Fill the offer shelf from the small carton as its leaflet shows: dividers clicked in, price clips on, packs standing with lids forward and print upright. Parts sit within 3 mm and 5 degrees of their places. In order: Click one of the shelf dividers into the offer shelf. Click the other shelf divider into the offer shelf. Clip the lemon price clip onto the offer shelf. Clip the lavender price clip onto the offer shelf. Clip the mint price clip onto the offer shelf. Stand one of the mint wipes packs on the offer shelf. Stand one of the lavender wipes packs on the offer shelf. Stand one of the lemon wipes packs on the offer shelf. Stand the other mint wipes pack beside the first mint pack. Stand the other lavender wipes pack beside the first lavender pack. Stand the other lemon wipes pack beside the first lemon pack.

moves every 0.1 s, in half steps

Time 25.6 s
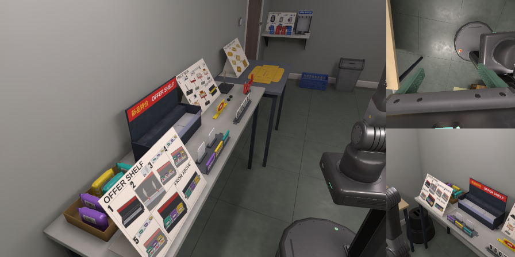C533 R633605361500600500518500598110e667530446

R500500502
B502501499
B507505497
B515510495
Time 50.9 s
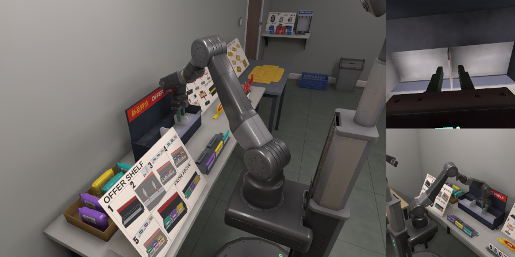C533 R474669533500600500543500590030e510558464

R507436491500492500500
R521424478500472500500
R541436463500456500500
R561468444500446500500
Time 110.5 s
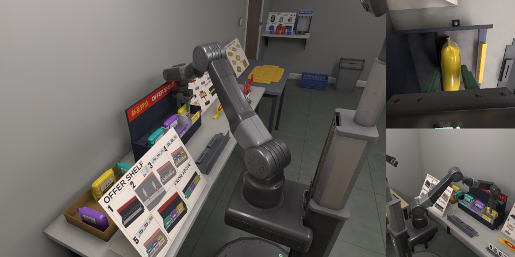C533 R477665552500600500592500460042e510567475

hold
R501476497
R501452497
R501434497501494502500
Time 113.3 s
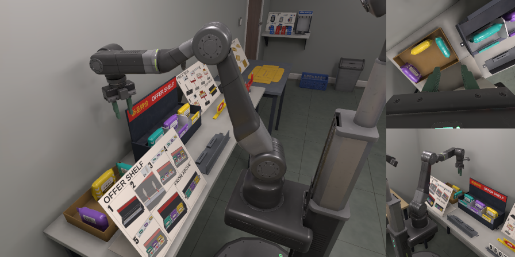C533 R424617450500600501576499565042e509541417

R474592463498474501500
R486604486498474501500
R492608497499474503500
R496608500501474502500
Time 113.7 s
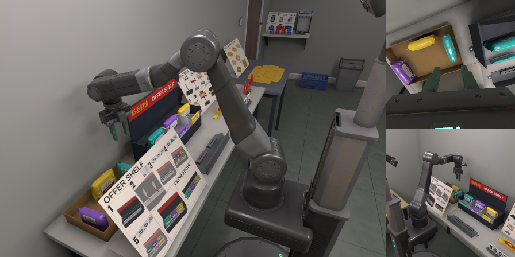C533 R419639445500600500561500579042e501545416

R496606502500476500500
R498594501500478500500
R498578501501482502500
R500554500501486502500
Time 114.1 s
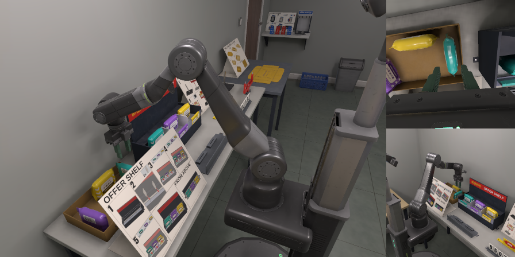C533 R418660445500600501547499588042e492551417

R503534501500490500500
R503514501
hold
hold
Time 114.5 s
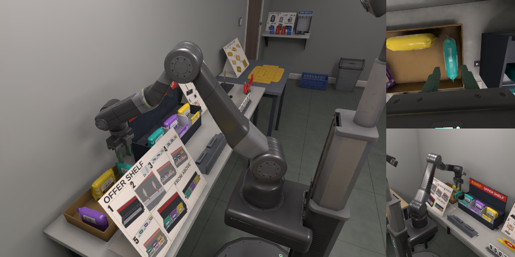C533 R418664445500600501543499590042e490553418

hold
R502500499
R502510499
R503528501498500501500
R503544503
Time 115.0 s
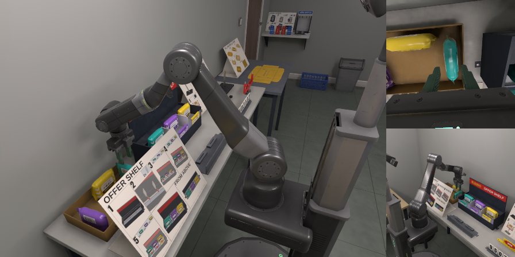C533 R418667445500600500543500590042e488554418

R503554503
R503554501
R502544499
R502532499
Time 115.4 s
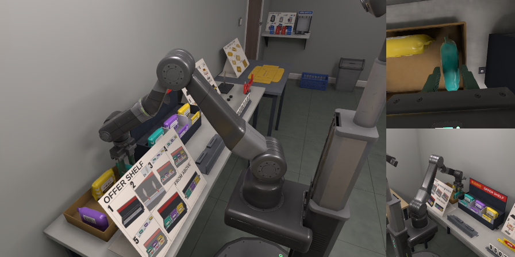C533 R418679446500600500543500590042e483559419

R502520499
R503510501
R503504501
hold
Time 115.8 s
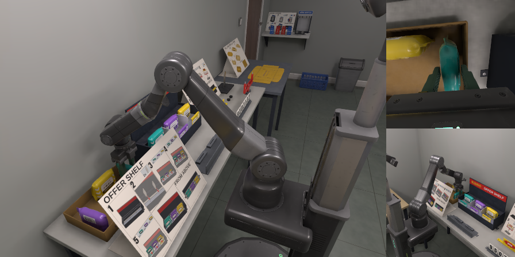C533 R418682446500600500543500590042e482561420

hold
R502498499500500500485
hold
hold
hold
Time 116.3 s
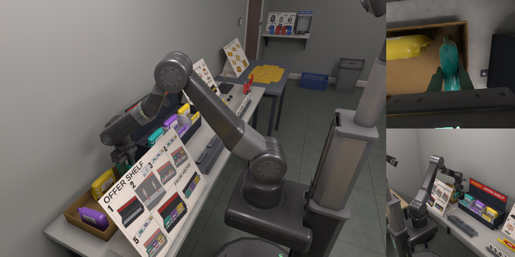C533 R418682446500600500543500590029e482561419

hold
hold
R502498499500500500496
hold
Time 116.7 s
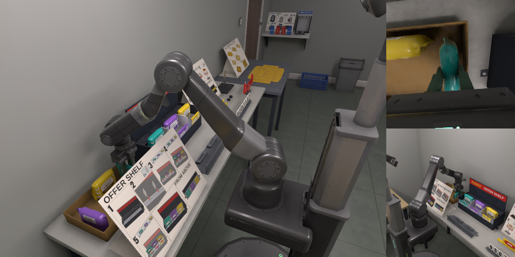C533 R418682446500600500543500590028e482561419

hold
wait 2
R503498503
hold
R503498503
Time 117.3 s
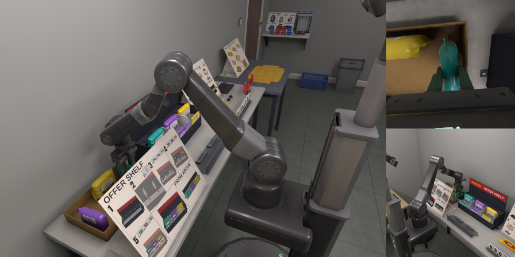C533 R419682446500600500543500590028e482561420

hold
hold
hold
R503478501
R503452503
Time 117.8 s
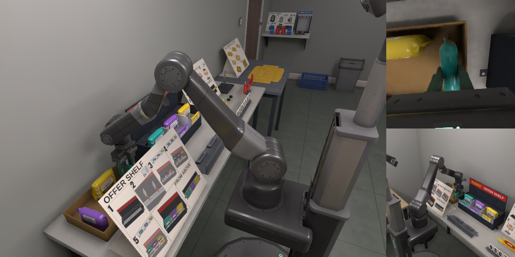C533 R419682446500600500543500590028e483560420

R503428503
R503414501501502502500
R502404499500514500500
R504398500500528500500
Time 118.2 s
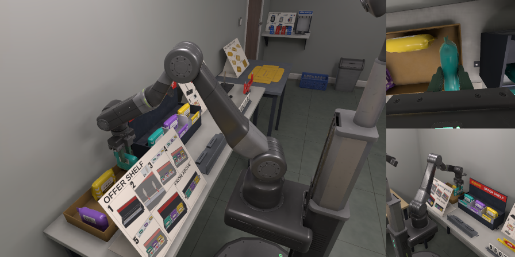C533 R419663446500600500547500588028e491552418

R510402509500546500500
R521408519500562500500
R535422533499568498500
R552436546499570498500
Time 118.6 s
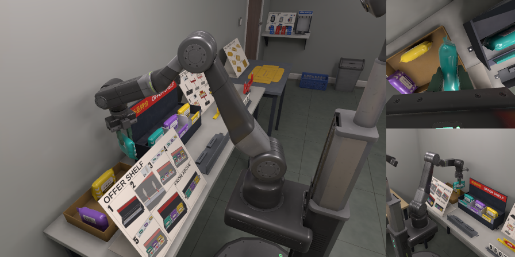C533 R423644450500600500579500561028e501545419

R563458556500570500500
R569478562500570500500
R572492563500570500500
R570498564500570500500
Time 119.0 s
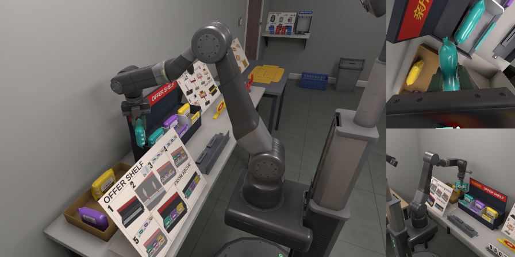C533 R435638462500600500598500518028e511541423

R570500564500570500500
R569502562500566500500
R562504554500552500500
R552508546500536500500
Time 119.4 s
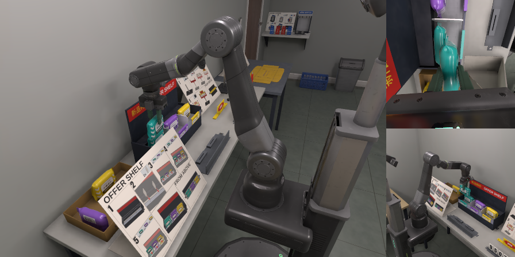C533 R452639477499600499593500465028e518538427

R534514529502518499500
R518518512
R505510502
R502502499500500500500
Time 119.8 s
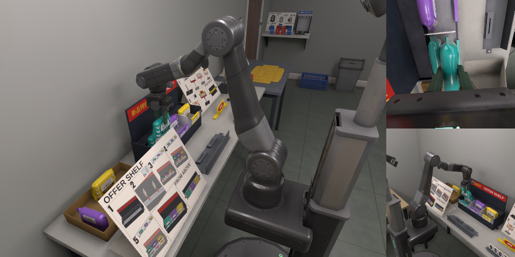C533 R456642481500600500590500457028e518539429

hold
hold
hold
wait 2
R501498497
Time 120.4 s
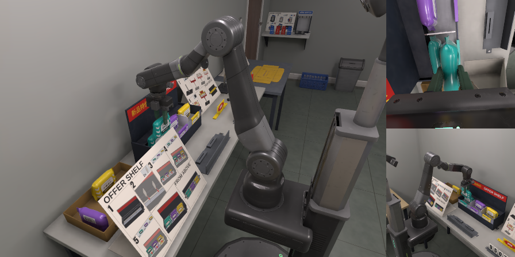C533 R456642481500600500590500457028e518539429

hold
hold
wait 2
R503520497504498498500
R502544495506496498500
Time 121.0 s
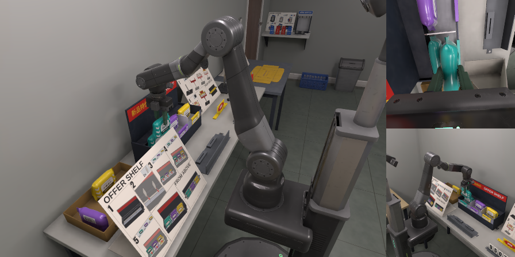C533 R456643481500600500590500457028e517539429

R500558496504496498500
R502560499
R502556499
R502546499500500500500
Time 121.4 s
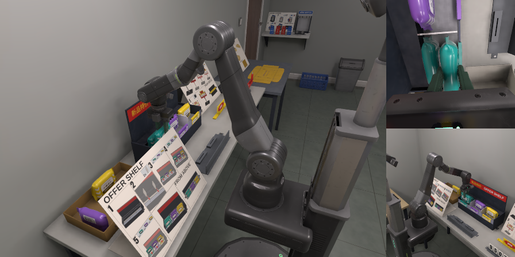C533 R456658481501600502591500459028e511542432

R502536499
R498526501
R498518501
R500514500500500500511
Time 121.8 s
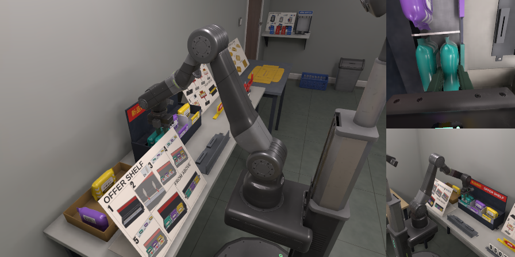C533 R455664481501600502591500459028e507545434

hold
hold
hold
hold
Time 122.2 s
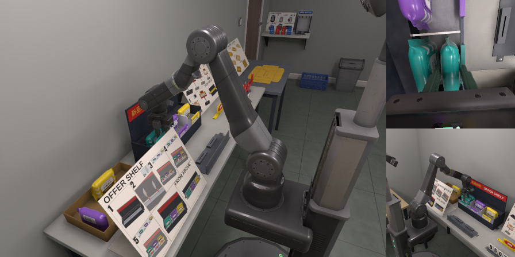C533 R455665481501600502591500459039e507545434

hold
hold
hold
hold
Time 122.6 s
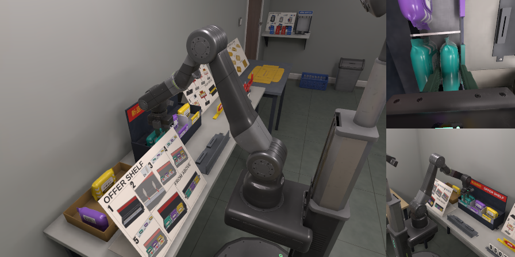C533 R455665481501600502591500459039e507545434

hold
hold
R503478497
R503456497499498503500
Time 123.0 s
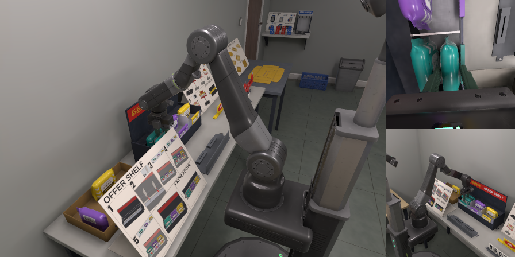C533 R455665481501600502591500459039e508545433

R500440496497494503500
R495440487498486501504
R477456462498474501500
R463474433498466501500
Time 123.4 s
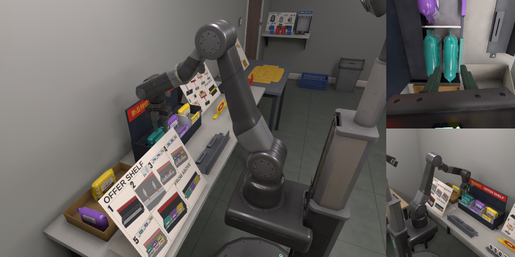C533 R453652477500600501595501470039e513541429

R454488417500464500500
R453498413500464500500
R451502414500462500500
R452500416500462500500
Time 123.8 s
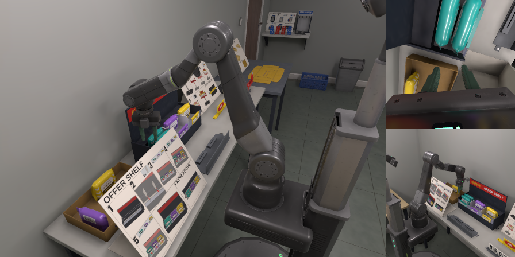C533 R444651461500600501600500494043e510541421

R454500415498464501500
R454500415498464501500
R454500415500462500500
R454500415500462500500
